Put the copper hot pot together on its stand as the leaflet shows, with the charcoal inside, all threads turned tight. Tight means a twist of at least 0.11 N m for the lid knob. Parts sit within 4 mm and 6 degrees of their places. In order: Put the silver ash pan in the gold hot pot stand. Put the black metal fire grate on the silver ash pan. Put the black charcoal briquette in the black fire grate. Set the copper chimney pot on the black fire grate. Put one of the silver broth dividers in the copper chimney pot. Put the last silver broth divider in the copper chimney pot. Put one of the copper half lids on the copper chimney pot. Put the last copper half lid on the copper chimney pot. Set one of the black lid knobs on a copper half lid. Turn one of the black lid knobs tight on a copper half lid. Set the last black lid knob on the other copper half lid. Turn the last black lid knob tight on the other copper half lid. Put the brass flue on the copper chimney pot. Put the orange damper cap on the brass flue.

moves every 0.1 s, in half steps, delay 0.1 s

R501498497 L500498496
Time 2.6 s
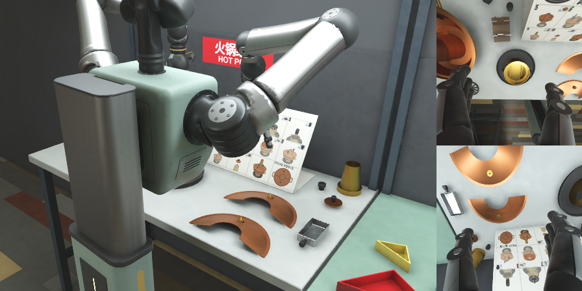C524 R523623549500600499425500566126t500425645i523574647m500574647r477574647e566530492 L458606623500600499576500435126t500576645i523426647m500426647r477426647e391520592

R501494497 L500494496
R500484496e501486502 L499484498e505486502
R498472496e501472502 L499470498e505470502
R498458496e501462502 L500458496e505460502
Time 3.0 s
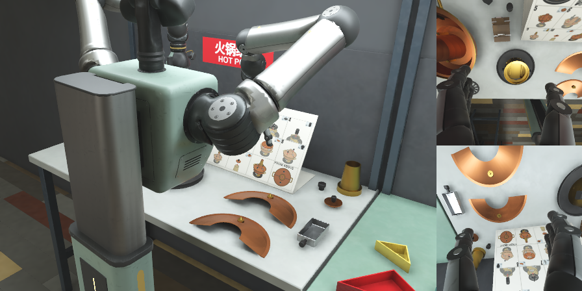C524 R523621549500600499425500566126t500425645i523574647m500574647r477574647e566529492 L458604623500600499576500435126t500576645i523426647m500426647r477426647e391518592

R500450496e499456498 L500448496e506454498
R501448497e499456498 L500448496e506454498
R501456497e500460500 L500454496e504458500
R501460497e501462502 L499458498e505460502
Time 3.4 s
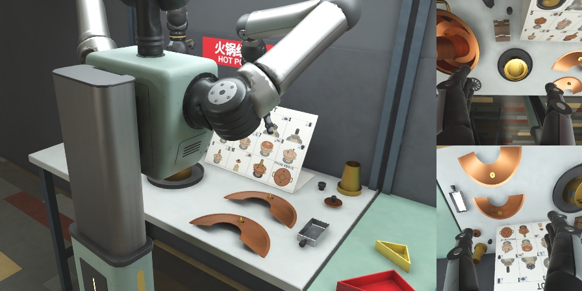C524 R523610549500600499425500566126t500425645i523574647m500574647r477574647e566519491 L458594623500600499576500435126t500576645i523426647m500426647r477426647e391509592

R499460498e501462502 L499460498e505460502
R498458496e501462502 L501458497e505460502
R498460496e501462502 L500458496e505460502
R500460496e501460502 L500458496e505460502
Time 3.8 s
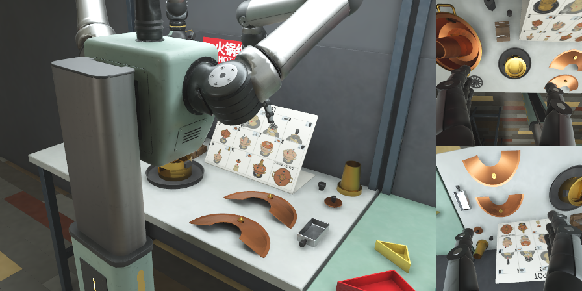C524 R523601549500600499425501566126t500425645i523574647m500574647r477574647e566511491 L458584623500600499576500435126t500576645i523426647m500426647r477426647e391500592

R500460496e501462502 L500458496e505460502
R501458497e501460502 L501456497e505460502
R501464497e502464504 L499464498e504462505
R501474497e502470506 L498476496e503468507
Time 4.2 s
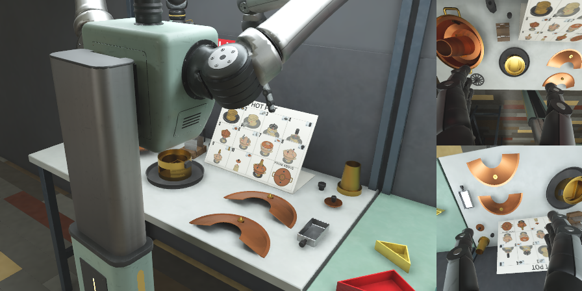C524 R523592549500600499425500566126t500425645i523574647m500574647r477574647e566501491 L458575623500600499576500435126t500576645i523426647m500426647r477426647e391491592

L500488496
hold
hold
R498496496
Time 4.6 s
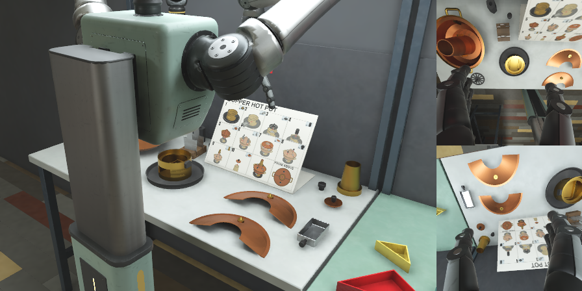C524 R523591549500600499425501566126t500425645i523574647m500574647r477574647e566498492 L458574623499600499576500435126t500576645i523426647m500426647r477426647e391487592

hold
L498498496
hold
L497496499502498499500
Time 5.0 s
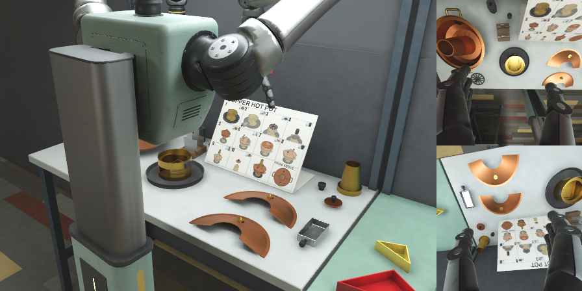C524 R523590549500600499425501566126t500425645i523574647m500574647r477574647e566497492 L458574623500600499576500435126t500576645i523426647m500426647r477426647e391487592

L496494500501496497500
L492492501500494496500
L489490505500492494500e487500495
L487490505500492494500e483498492
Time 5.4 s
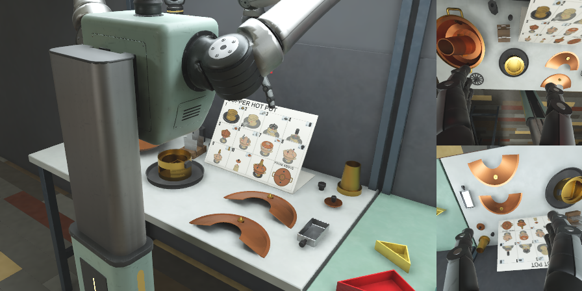C524 R523591549500600499425501566126t500425645i523574647m500574647r477574647e566497492 L457573624502600499578498438126t500576645i523426647m500426647r477426647e389488592

L485488506501490493500e479502492
L483488507501488491500e472504490
L482488508500486489500e469506489
L482486508499486487500e465508489
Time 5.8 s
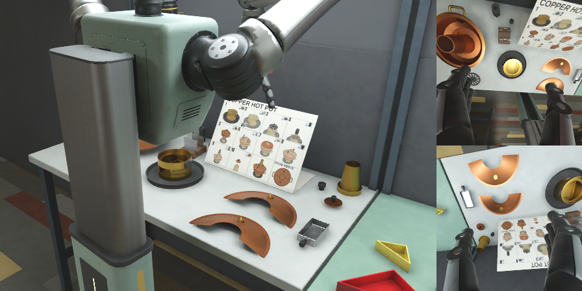C524 R523590549500600499425500566126t500425645i523574647m500574647r477574647e566497492 L454571626508600500583493444126t500576645i523426647m500426647r477426647e383488590

L482486508498486486500e462512488
L480486509499484483500e458516487
L482488508499482483500e458520487
L483490507497482482500e458524487
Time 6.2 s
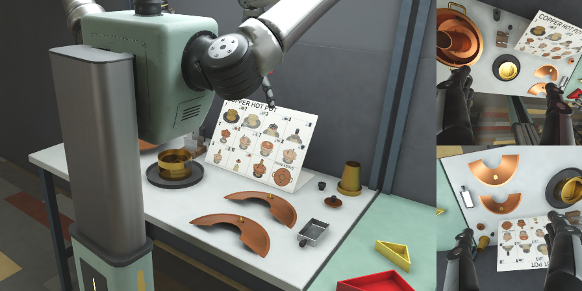C524 R523590549500600499425500566126t500425645i523574647m500574647r477574647e566497492 L450568629520598500587482455126t500576645i523426647m500426647r477426647e373491586

L484492504494482481500e455528486
L486492504493484479500e456532488
L492492501492484477500e452538490
L496494500492484475500e455542491
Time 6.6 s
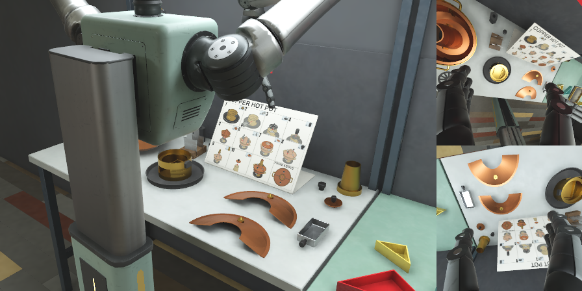C524 R523590549500600499425500566126t500425645i523574647m500574647r477574647e566498492 L447567631535593499588466468126t500576645i523426647m500426647r477426647e362498583

L501496497491486473500e457546492
L508496494489486474500e464552498
L517496493488488472500e468556501
L524496490488490471500e473560503
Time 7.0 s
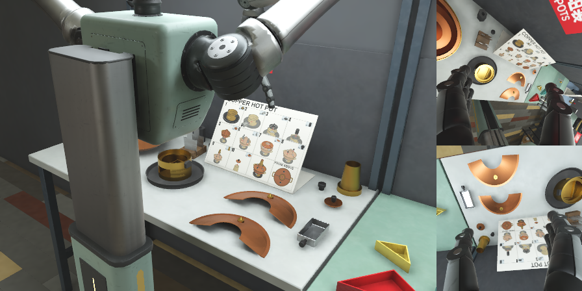C524 R523590549500600499425500566126t500425645i523574647m500574647r477574647e566498492 L449566630554584497583447481126t500576645i523426647m500426647r477426647e353508581

L531494485486494471500e479560507
L538492482484496472500
L545488479484498472500
L548488475483500475500e499564522
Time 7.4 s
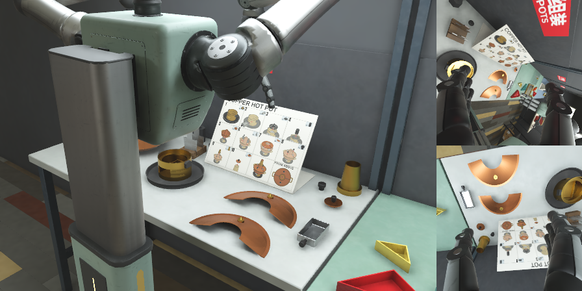C524 R523590549500600499425500566126t500425645i523574647m500574647r477574647e566498492 L457565628571570491570429492126t500576645i523426647m500426647r477426647e347522583

L549494473480500478500e505564526
L546506474479498485500e512556528
L539522475474494494500e519552529
L535536474468492502500e525546533
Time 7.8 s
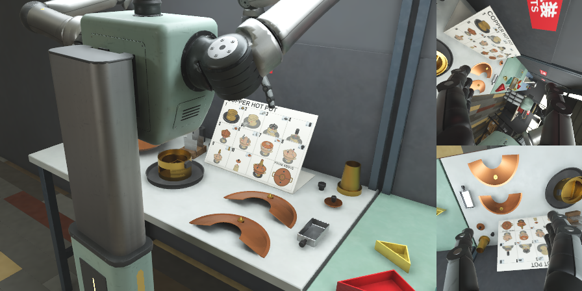C524 R523590549500600499425500566126t500425645i523574647m500574647r477574647e566498492 L467565623580558482559420505126t500576645i523426647m500426647r477426647e348535587

L531546472469492509500
L531546470471492514500
Re499502503 L533546464472494516500e537530536
L535542464475496519500e540518537
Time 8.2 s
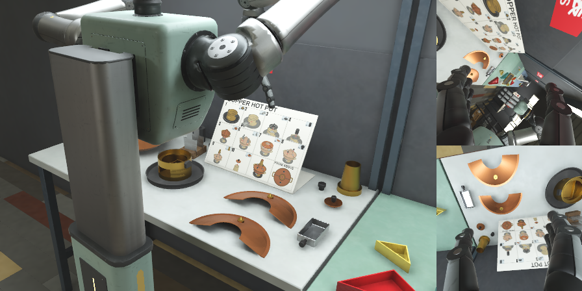C524 R523590549500600499425501566126t500425645i523574647m500574647r477574647e566498492 L475575617577558473564428527126t500576645i523426647m500426647r477426647e354543594

L536544461477496523500e547510539
L532542463480496524500e546502537
L525538466484496524500e544498531
L518534466489496526500e543488530
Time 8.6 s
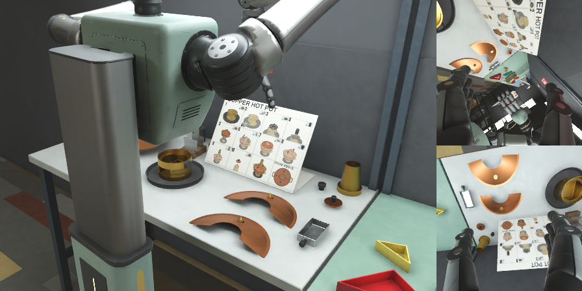C524 R523590549500600499425501566126t500425645i523574647m500574647r477574647e566497492 L481585609567565465574445540126t500576645i523426647m500426647r477426647e362545601

L514532470492494527500e542482528
L510530476495494528500e546478526
L504532479497494529500e545474524
L498528486499492529500e543470519
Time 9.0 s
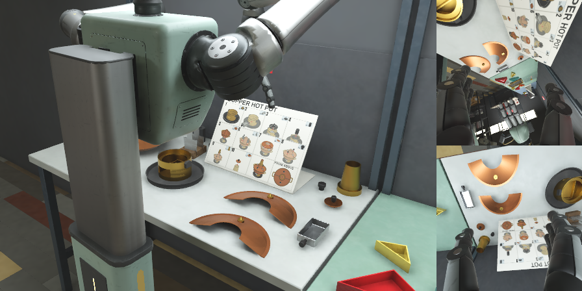C524 R523591549500600499425501566126t500425645i523574647m500574647r477574647e566497492 L483593604553576463582465546126t500576645i523426647m500426647r477426647e371542607

L492524492502490530500e539462516
L487522499505490528500e535458511
L484516503507490527500e533462510
L479514507509488527500e529460507
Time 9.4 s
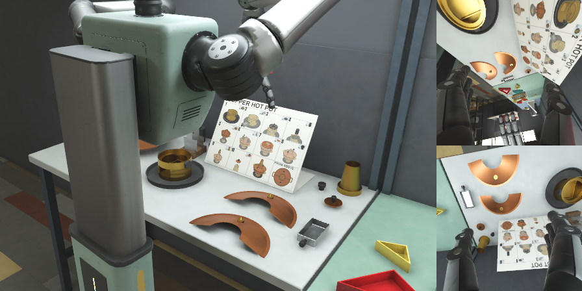C524 R523591549500600499425501566126t500425645i523574647m500574647r477574647e566498492 L481599604538587469584482551126t500576645i523426647m500426647r477426647e379534610

L475512513509486527500e526458504
L474508515510486524500e529458501
L473504518511486521500e525460498
L469502520511486521500e520460496
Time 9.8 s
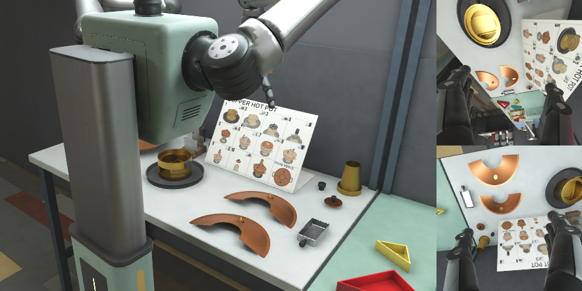C524 R523590549500600499425501566126t500425645i523574647m500574647r477574647e566497492 L475602608524595478580493559126t500576645i523426647m500426647r477426647e384525611

L469498520512486519500e519460494
L470496521511486517500e519464494
L472494521511486517500e517468495
L473494518511488515500e515470494
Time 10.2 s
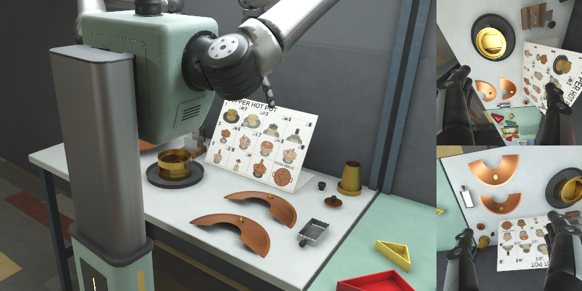C524 R523590549500600499425501566126t500425645i523574647m500574647r477574647e566497492 L468602613512599488574499567126t500576645i523426647m500426647r477426647e387517609

L475492517510490513500e510472493
L478492516508490509500e510476493
L479492513508492508500e508480494
L482492510508492508500e509484496
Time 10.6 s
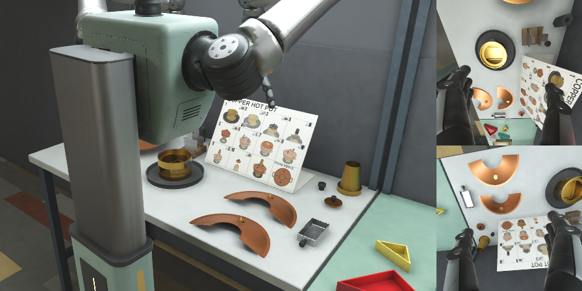C524 R523590549500600499425501566126t500425645i523574647m500574647r477574647e566497492 L462600618504600496568500573126t500576645i523426647m500426647r477426647e388511607

L485494506505494507500e509486496
L491494504504496505500
hold
hold
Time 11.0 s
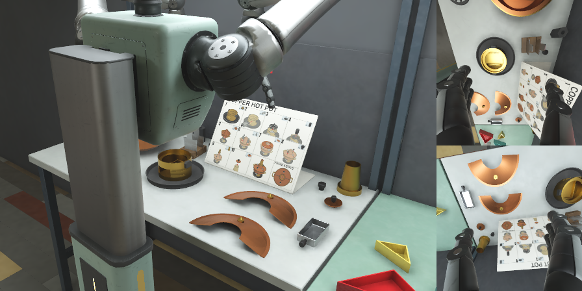C524 R523590549500600499425501566126t500425645i523574647m500574647r477574647e566498492 L459599620500600500565500576126t500576645i523426647m500426647r477426647e389509606

hold
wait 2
L500496494
hold
hold
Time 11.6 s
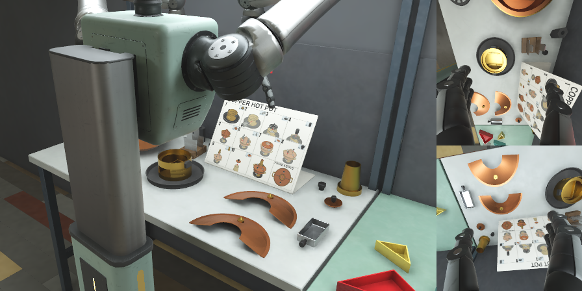C524 R523590549500600499425501566126t500425645i523574647m500574647r477574647e566498492 L459599620500600500565500576126t500576645i523426647m500426647r477426647e389508606

hold
L500512494500496500500t500496500i500504500m500504500r500504500
L498528490500492500500t500493500i500507500m500507500r500507500
L498548486500486500500t500490500i500509500m500509500r500509500
L497564482500482500500t500490500i500510500m500510500r500510500
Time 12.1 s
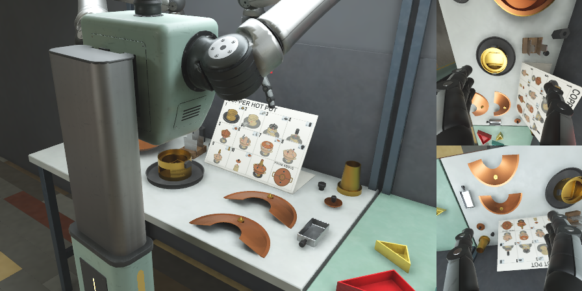C524 R523590549500600499425501566126t500425645i523574647m500574647r477574647e566498492 L459602619500600500563500578124t500572645i523430647m500430647r477430647e389510607

L496574480500478500500t500491500i500510500m500510500r500510500
L496578480502478499500t500492500i500511500m500511500r500511500e506546519
L495576478502478499500t500494500i500511500m500511500r500511500e506554519
L495578478499478498500t500494500i500511500m500511500r500511500e508562518
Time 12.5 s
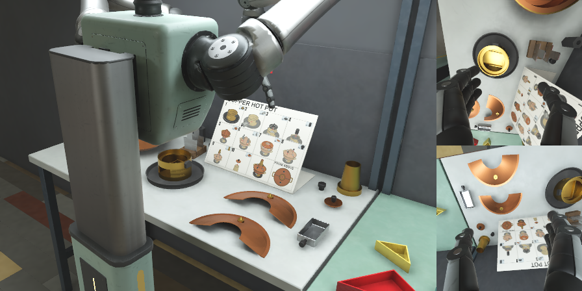C524 R523590549500600499425501566126t500425645i523574647m500574647r477574647e566498492 L458618616500600500550500586100t500561646i523443647m500443647r477443647e390518611

L496576480499478498500t500493500i500511500m500511500r500511500e509558516
L494576481500478500500t500492499i500511500m500511500r500511500e508558514
L496576480502478499500t500491499i500511500m500511500r500511500e507556512
L496570480502480499500t500491500i500505500m500505500r500505500e504554509
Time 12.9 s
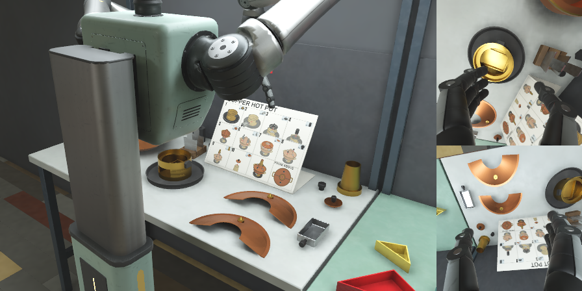C524 R523590549500600499425501566126t500425645i523574647m500574647r477574647e566498492 L457636611500600500535501594080t500554646i523456647m500456647r477456647e392531614

L496552484500484500500t500490500i500505500m500505500r500505500e507540506
L497536488500488500500t500490500
L500514494t500501500i500501500m500501500r500501500
Lt500494499i500505499m500505499r500505499
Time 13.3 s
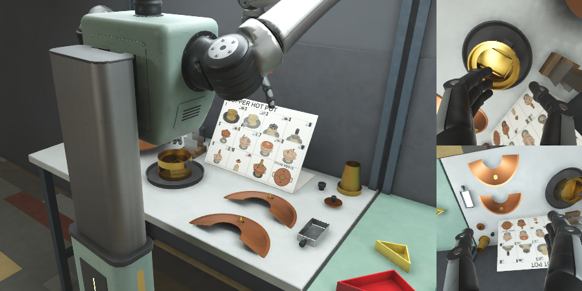C524 R523590549500600499425501566126t500425645i523574647m500574647r477574647e566498492 L456648609500600500523500597063t500544645i523463647m500463647r477463647e393540615

L501498497t500499500i500501500m500501500r500501500
Lt500495500
Lt500496500i500501500m500501500r500501500
Lt500489498i500505499m500505499r500505499
Lt500498500i500499500m500499500r500499500
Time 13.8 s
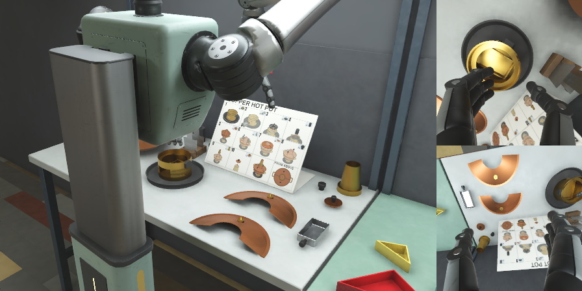C524 R523590549500600499425501566126t500425645i523574647m500574647r477574647e566498492 L456649608500600500522500597057t500540645i523465647m500465647r477465647e393540615

hold
L499500498
L498512501
L498526505
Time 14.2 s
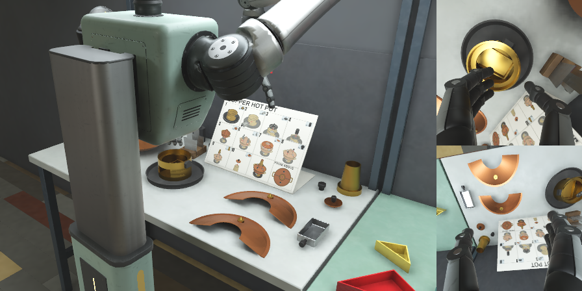C524 R523590549500600499425501566126t500425645i523574647m500574647r477574647e566498492 L456650609500600500522500597054t500537645i523465647m500465647r477465647e393540615

Re503502501 L499540509e505532502
L499548509e505538502
L500550504
L500546500
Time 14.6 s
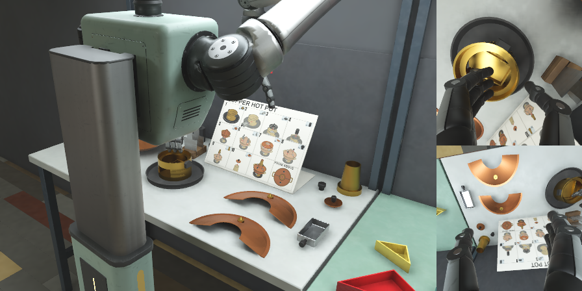C524 R523591549500600499425501566126t500425645i523574647m500574647r477574647e566498492 L456659611500600500522500597055t500537645i523464647m500464647r477464647e394546616

L501544497
L500540496
L497526488
L495510478
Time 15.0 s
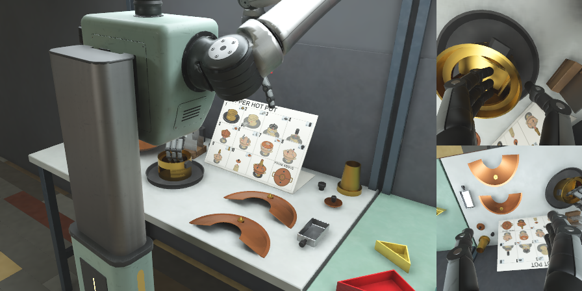C524 R523590549500600499425501566126t500425645i523574647m500574647r477574647e566498492 L456669610500600500522500597055t500537645i523464647m500464647r477464647e397551616

L495502474
L494498470
L493498468499500498500
L492500466t500494499
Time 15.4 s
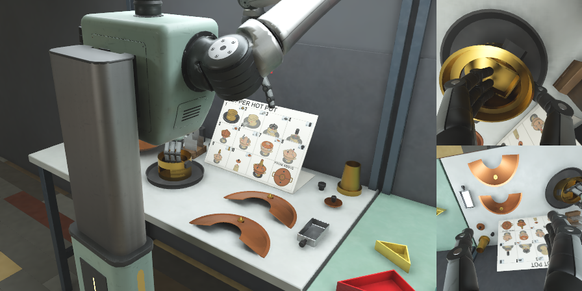C524 R523590549500600499425501566126t500425645i523574647m500574647r477574647e566498492 L455670606500600501522499598062t500544645i523464647m500464647r477464647e397552616

L493500462498500501500t500490499
L493500462t500484499
L492498466t500479500
Lt500474499
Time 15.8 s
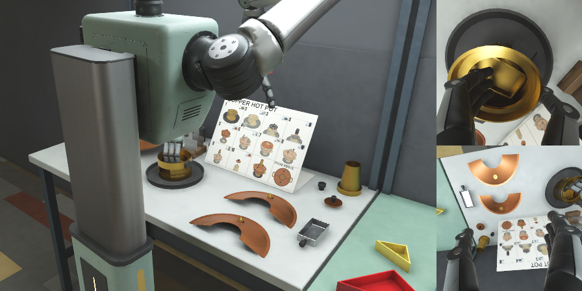C524 R523591549500600499425501566126t500425645i523574647m500574647r477574647e566498492 L455670603501600501521499598072t500554644i523464647m500464647r477464647e396553616

Lt500471499
Lt500469498
Lt500467497
Lt500466496
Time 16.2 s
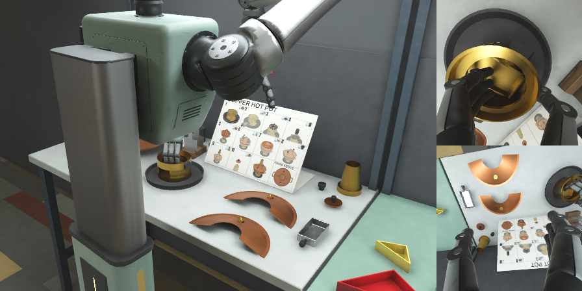C524 R523591549500600499425501566126t500425645i523574647m500574647r477574647e566498491 L455670603501600501521499598067t500549645i523464647m500464647r477464647e396553616

Lt500466495
Lt500466494
Lt500466493
Lt500467492
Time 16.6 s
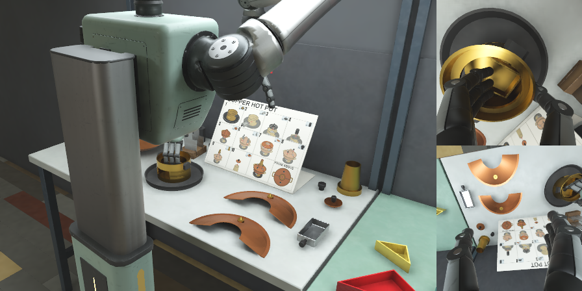C524 R523591549500600499425501566126t500425645i523574647m500574647r477574647e566498491 L455670603501600501521498598060t500542646i523464647m500464647r477464647e396553616

Lt500468492
hold
L493498473
L490498465t500472492
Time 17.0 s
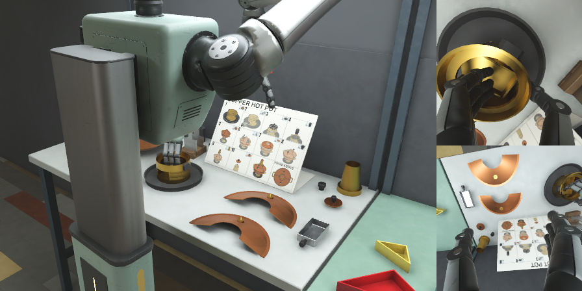C524 R523591549500600499425501566126t500425645i523574647m500574647r477574647e566498491 L455670603501600501521498598054t500537645i523464647m500464647r477464647e396553616

L490498461
L488498457
L488498455
L488498457
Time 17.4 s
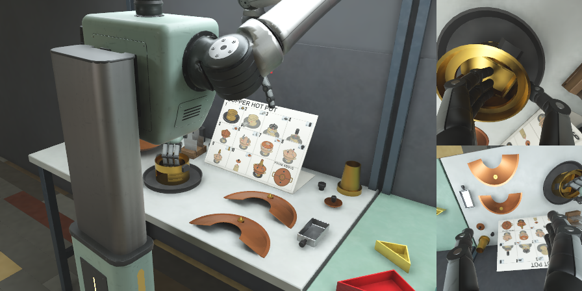C524 R523591549500600499425501566126t500425645i523574647m500574647r477574647e566498491 L454670599501600501522499598052t500534645i523464647m500464647r477464647e395553616

L491498469t500478493
Lt500482494
Lt500485495
Lt500487495
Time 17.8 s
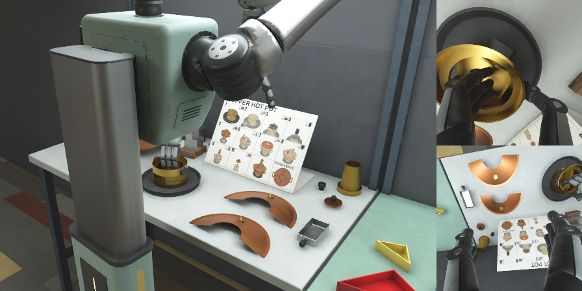C524 R523590549500600499425501566126t500425645i523574647m500574647r477574647e566498491 L453670596501600501522499598046t500528644i523464647m500464647r477464647e395554616

Lt500489496
Lt500490497
Lt500491497
Lt500492498
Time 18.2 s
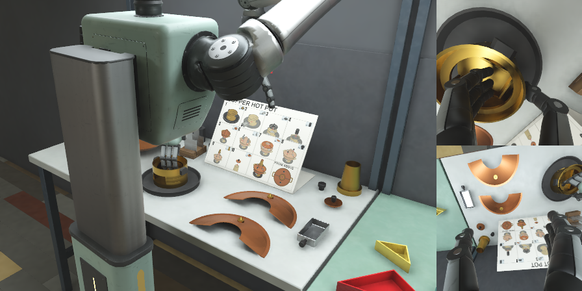C524 R523590549500600499425501566126t500425645i523574647m500574647r477574647e566498492 L453670596501600500522499598048t500530644i523464647m500464647r477464647e395554616

L497496488t500493498
Lt500494498
L499496492t500495499
L501496502t500496499
L504496514t500496499e507494501
L506496524t500498500e505492502
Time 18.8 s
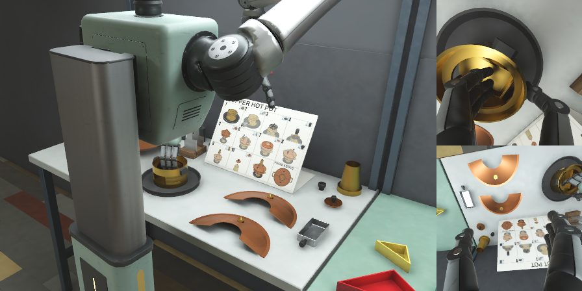C524 R523590549500600499425501566126t500425645i523574647m500574647r477574647e566498492 L453670596500600500522500598049t500531644i523464647m500464647r477464647e395554616

L507498527t500505501e505494502
L507500527t500508502e505496502
L506498524
L505496517t500505501
